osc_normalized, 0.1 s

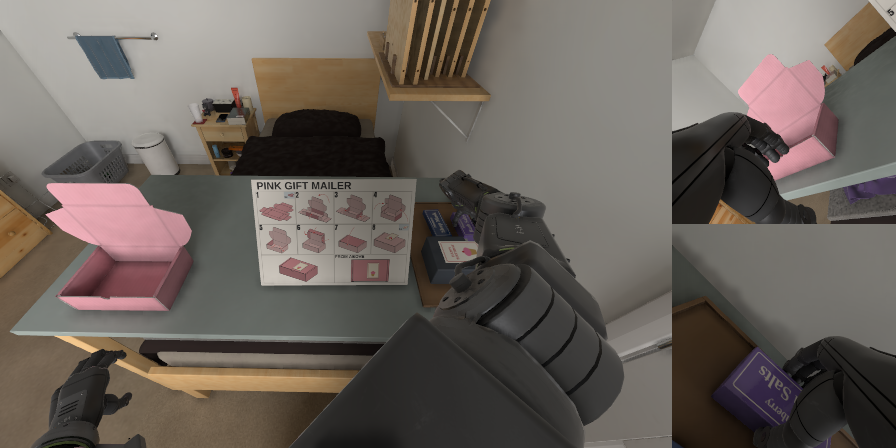R 259 -780 827, 0 0 -100, -63 -78 0, 47, tips 13 8 104, 18 68 105, 3 68 106, -10 67 103, -23 72 92. L 442 148 947, 45 -12 -88, -85 23 -47, 55, tips 13 -6 105, 18 -73 105, 4 -73 105, -10 -74 102, -23 -75 92. Base. Head -42 46. Camera 112 -56 1445, 51 -46 -72, -67 -74 0

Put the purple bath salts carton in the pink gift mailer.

[0.000, 0.000, 0.000, 0.000, 0.000, 0.000, 0.23, 0.000, 0.000, 0.000, 0.000, 0.000, 0.000, 0.000, 0.000, 0.000, 0.000, 0.000, 0.000, 0.000, 0.000, 0.000, 0.000, 0.000, 0.000, 0.000, 0.000, 0.000, -0.36, 0.000, 0.000, 0.000, 0.000, 0.000, 0.000, 0.000, 0.000, 0.000, 0.000, 0.000, 0.000, 0.000, 0.000, 0.000, 0.000, 0.000, 0.000, 0.000, 0.000]
